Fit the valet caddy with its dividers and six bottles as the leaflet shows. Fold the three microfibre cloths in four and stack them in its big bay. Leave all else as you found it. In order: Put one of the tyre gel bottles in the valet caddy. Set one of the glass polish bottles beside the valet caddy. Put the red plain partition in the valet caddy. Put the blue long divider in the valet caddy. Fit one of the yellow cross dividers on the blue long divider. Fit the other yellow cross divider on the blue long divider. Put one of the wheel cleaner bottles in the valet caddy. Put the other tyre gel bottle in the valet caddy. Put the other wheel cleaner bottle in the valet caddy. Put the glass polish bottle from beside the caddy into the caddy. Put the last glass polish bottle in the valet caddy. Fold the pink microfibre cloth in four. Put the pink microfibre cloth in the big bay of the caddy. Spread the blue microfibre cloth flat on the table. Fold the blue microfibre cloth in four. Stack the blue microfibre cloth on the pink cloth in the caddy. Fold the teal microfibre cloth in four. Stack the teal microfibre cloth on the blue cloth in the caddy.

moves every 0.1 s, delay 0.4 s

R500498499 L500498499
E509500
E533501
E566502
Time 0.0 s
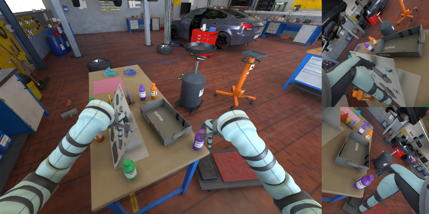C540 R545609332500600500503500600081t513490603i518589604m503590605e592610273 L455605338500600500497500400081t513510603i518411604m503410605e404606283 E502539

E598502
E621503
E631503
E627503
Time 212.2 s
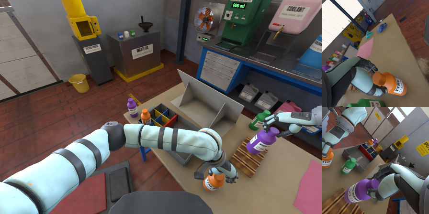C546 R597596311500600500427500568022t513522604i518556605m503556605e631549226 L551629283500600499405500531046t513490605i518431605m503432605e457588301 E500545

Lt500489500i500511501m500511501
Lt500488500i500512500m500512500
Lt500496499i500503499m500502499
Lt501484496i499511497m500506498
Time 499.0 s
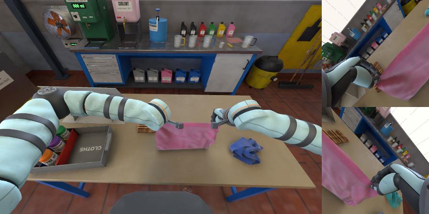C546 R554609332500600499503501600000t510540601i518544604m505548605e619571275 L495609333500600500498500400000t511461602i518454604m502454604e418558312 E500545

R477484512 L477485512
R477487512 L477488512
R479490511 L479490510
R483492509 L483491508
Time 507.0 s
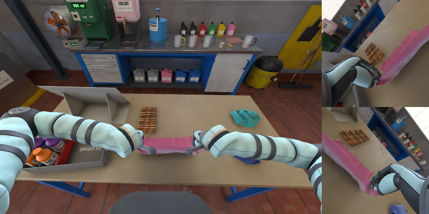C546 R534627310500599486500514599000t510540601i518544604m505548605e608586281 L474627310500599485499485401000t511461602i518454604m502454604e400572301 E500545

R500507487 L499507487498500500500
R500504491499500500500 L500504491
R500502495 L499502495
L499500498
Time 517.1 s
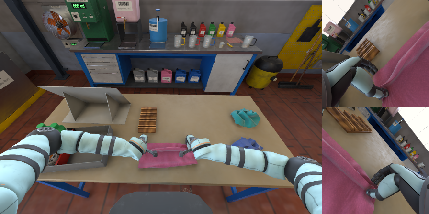C546 R534660329500600500501500600021t513521604i518554605m504556605e602598278 L474660329500600500500500400050t513495604i518432605m503432605e405588297 E500545

R508481508i500510500 L495481508500501501500e496485506
R511483510t500494500 L493482510e495483506
R512484511 L493483511500500500500
R511484511 L492483512
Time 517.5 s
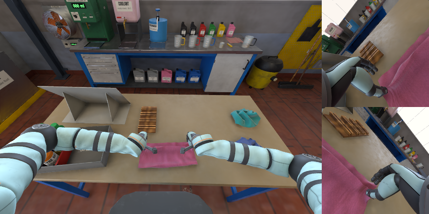C546 R535653330500600500501500600025t513520604i518558605m504558605e603596279 L474653330500600500500500400046t513491604i518432605m503432605e403585298 E500545

R510485510 L492485511
R509487509e506486504 L493487509
R508489507 L495489507
R506491505 L496491505
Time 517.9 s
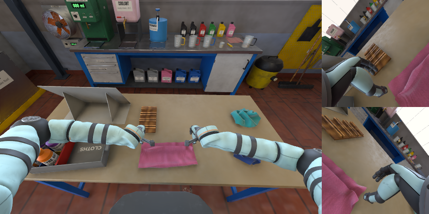C546 R539645335500600500501500600044t513511604i518568605m504568605e606590280 L471645335500600500499500400046t513490604i518432605m503432605e401578299 E500545

R503495502 L498495502
hold
hold
hold
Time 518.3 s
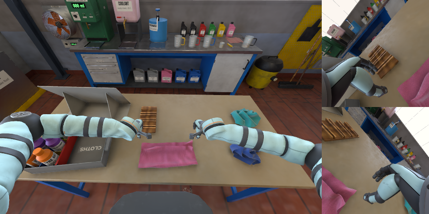C546 R543640339500600500501500600045t513510604i518568605m504568605e609584281 L469640340500600500499500400046t513490604i518432605m503432605e399573300 E500545

hold
hold
L500499499
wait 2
R498500497t500501500 L501501496t500499500m500501500
R497503495t500502500i500499500 L501503494m501500500
R497505494m500499500 L502504492t500494500i500504500m500502500
R496506492500499500500t500502500i500498500m500498500 L502504491t500498500i500502500m500502500
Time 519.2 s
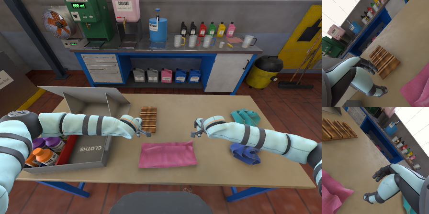C546 R544639340500600500501500600045t513510604i518568605m504568605e609583281 L468639340500600500499500400046t513490604i518432605m503432605e398573300 E500545

R495506491t500506500i500496500 L502505490t500492500i500505500m500503500
R495507492t500502500i500498500m500498500 L503506489t500499500i500501500
R495507492500499500500t500505500i500496500m500498500 L503506489t500496500i500503500
R495507491t501511498i500492499m500495499 L503506489t500501500i500500501
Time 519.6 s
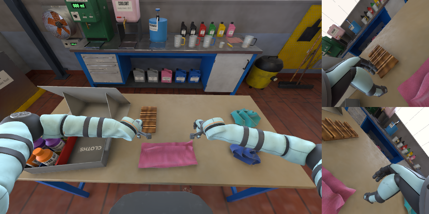C546 R543641339500600500501500600043t513512604i518567605m504568605e609585281 L469641338500600500499500400043t513488604i518433605m504432605e399574299 E500545

R495507491t500501500i500498500m500499500 L503506489t500501500i500500501m500501500
R495507492m500498500 L502506489t500501500i500501500m500502500
R495507492500499500500 L502506489i500501499e503504500
R495507491t500499500i500501500m500498500 L503507489t500499500i500502499m500502500
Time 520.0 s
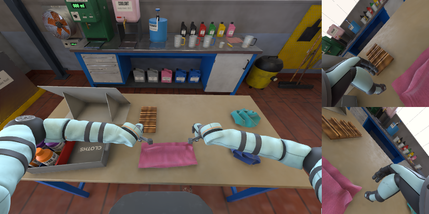C546 R541645335500600500499500600037t513515604i518564605m504565605e608588280 L470644334500600500499500400036t513484605i518436605m504435605e399577299 E500545

R495507491 L503506490
R496507492t500501500i500499500 L503506489t500498500i500501500m500502500
R496508493500499500500t500504500i500496500 L503506489t500494499i500503500
R496509493t499500500i500499500 L502506490t500498500i500501500
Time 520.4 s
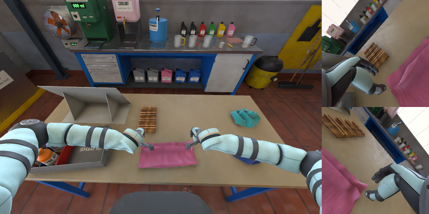C546 R539648332500600500498500600032t513517604i518562605m504563605e607591278 L471647330500600500499500400035t513484605i518437606m504436605e400580298 E500545

R498510495m500499500 L502507491500499500500t500494499i500503499m500502499
R500510496t500499500 L502509492t500501500i500500501m500501500
R500509495 L501510494i500499500
R500508493 L500510495
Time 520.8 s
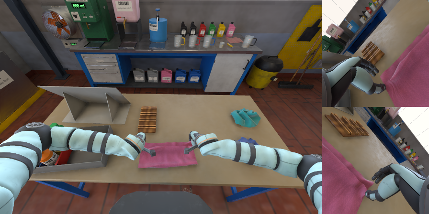C546 R537653328500600500497500600029t513519604i518560605m504561605e606595277 L473651325500600500499500400029t513481604i518439605m504439605e402585297 E500545

R500505490e501502496 L499509493
R499502488e502501496 L499507491
R499501488e502502495 L500505490
R500500490e502502495 L500503490
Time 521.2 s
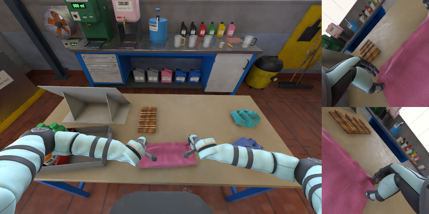C546 R537657327500600500497500600030t513518604i518561605m504560605e605596275 L474655322500600500500500400028t513480604i518440605m504440605e403588295 E500545

R500500492e502501497 L500502492
R500500494 L500501494
L499500497
R499499498
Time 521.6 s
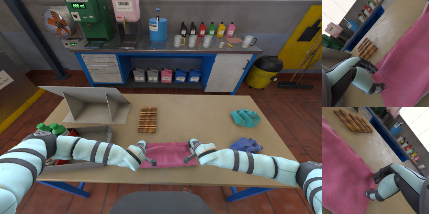C546 R537659322500600500497500600030t513518604i518561605m504560605e606598273 L474659319500600500500500400029t513481604i518439605m504440605e403591294 E500545

R499499499
hold
hold
hold
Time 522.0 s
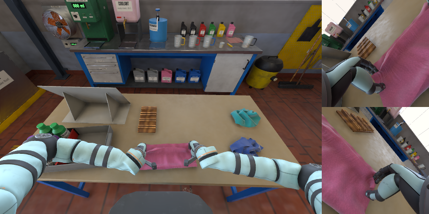C546 R537660320500600500497500600030t513518604i518561605m504560605e606598272 L474660317500600500500500400029t513481604i518439605m504440605e403592293 E500545

R500498500t500504500i500497500m500499500 L500499500i500499500
R500499501t501516497i499489498m500495499 L500499501t500493499i500504499m500503499
R500499501t503528490i499481494m500490497 L500498501t500499500i500501500m500502500
R499498501t504534483i499476490m500487495 L500498501t500497500i500503500m500504500
R499498502t503526486i500482492m500488496 L500499502t500498501i500502501m500504501
R500499502t503520489m500493498 Li500503501m500504501
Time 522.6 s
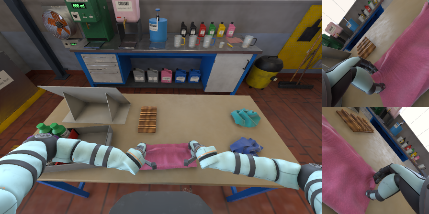C546 R537660320500600500497500600027t513520604i518559605m504560605e606598272 L474660317500600500500500400029t513481604i518439605m504440605e403592293 E500545

R500499501t503520489i500483493m500496500 L499498501t500497500i500504500m500504500
R500499501t503519489i495484493m500494499 L499498501t500496500i500505500m500505500
R500499501t504519489m500493498 L500499501t500496500i500505500
R500499501t507520489i500481491m501491497 L500499502t500496500i500505500m500505500
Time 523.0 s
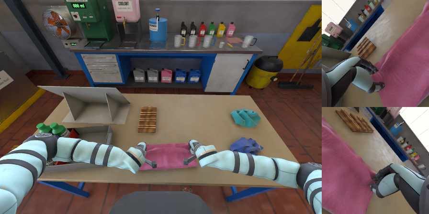C546 R537660322500600500497500600000t514539599i522547602m504548601e606598273 L474660318500600500500500400021t513477604i518442605m504445606e403592293 E500545

R500499501t507521488i500480490m501491496 L500499502t500496500i500505500
R500499502t507522487i499479490 L500499501t500495499i500504499m500503499e501496503
R499499502m501490496 L500499501t501483494i500511496m500506497
R499499501t506523486i498479489 L500498501t499497500i500504500m500505500
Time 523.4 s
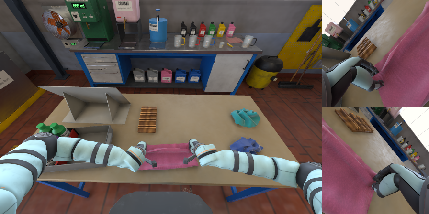C546 R537660323500600500497500600000t510540599i517547603m503548603e606598273 L474660319500600500500500400011t513473605i518448605m504450606e403591293 E500545

R500499500i498478489m501491496 L500498501t499500501
Rt506524485 Lt499505501i500497501m500503501
Rm500490495 Lm500505500
Rt506525485i498478488 Lm500505500
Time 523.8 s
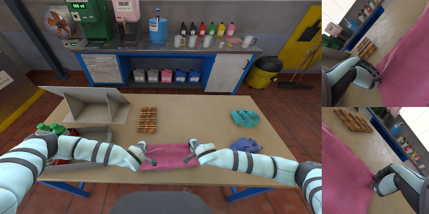C546 R537660324500600500497500600000t511540600i518546604m504546604e605598274 L474660320500600500500500400000t513466603i518454605m504455604e403590294 E500545

Lt501492498i500506498m500502498
Ri498477488 Lt503477491i499516494m500505496
Rt507525484 Lt505466482i498523489m501509493
Ri498476487 Lt505466479i498521488m501512492
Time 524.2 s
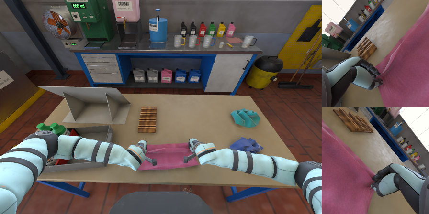C546 R537660324500600500497500600000t511540600i518546605m503542602e605598274 L474660320500600500500500400003t512471604i518451605m504459606e404590294 E500545

Rm501494497
Lt505466479i498522487
R500498499
R500495499t506525484 L499496498i498523487m501511493
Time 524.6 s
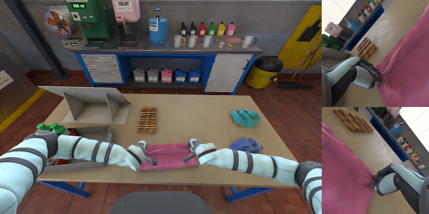C546 R537660324500600500497500600000t511541600i518547605m503541602e605598274 L474660320500600500500500400000t513466604i518455605m502460604e404590294 E500545

R500492498i497475487 L499492497
R500489497501501501500 L499488497
R500486496t506526484m501494497 L500486496500501499500m501512493
R500485495499501500500 L500486496
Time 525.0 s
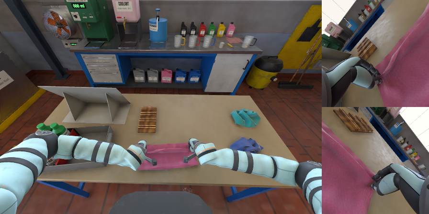C546 R537660323500600500497500600000t511541601i518547605m503540602e605598274 L474660320500600500500500400000t513466604i518455605m503460604e404590294 E500545

R499485495t506526483m500493496 L499485495499500500500
R499485494499500500500 L499485495498500500500
R500485493498500500500 L500485495498500500500e498492504
R500485493497501500500t507526483i496475486 L500486494497500500500e499491505
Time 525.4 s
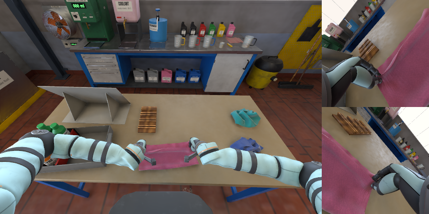C546 R537655322499600500498500600000t512541601i519546605m504541603e607597273 L474655319501600500499500400000t513466604i518455605m503460604e402589294 E500545

R500486493497500500500 L499486494497500500500
R500488493497500500500e502492505 L499487494497500500500
R500489493497500499500 L500489494497500500500
R500491494497500499500 L500491495497500500500t505466479
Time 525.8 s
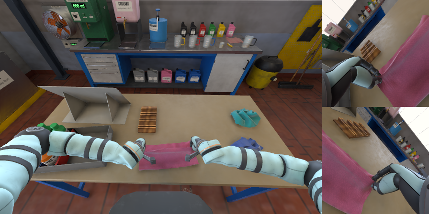C546 R537649320499600498498502600000t511542601i519546605m502540602e608595273 L474649317501600497499497400000t513466604i518455605m503460604e400586295 E500545

R500493496498500500500 L500493497
L500496498
hold
hold
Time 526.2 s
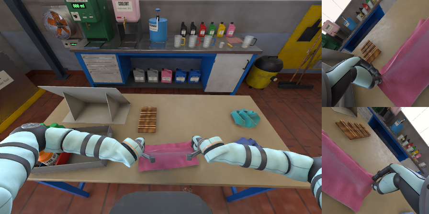C546 R537644317500600493498507600000t511542601i519546605m502540602e609592275 L473644315501600492499493400000t513466604i518455605m503460604e400583296 E500545

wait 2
R500491499 L500491500
R501483500 L501483501500499501500
R502477501 L502477501
R502473501 L503473501500499500500
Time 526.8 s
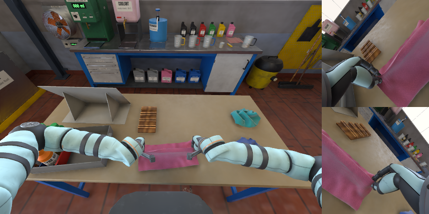C546 R537643317500600492498508600000t511542601i519546605m502540602e609591275 L474643314501600492499492400000t513466604i518455605m503460604e399582297 E500545

R502471502 L503470502
R502469502499499500500 L503468503500499500500
R503469502 L503468503500498500500
R503469504 L504469504
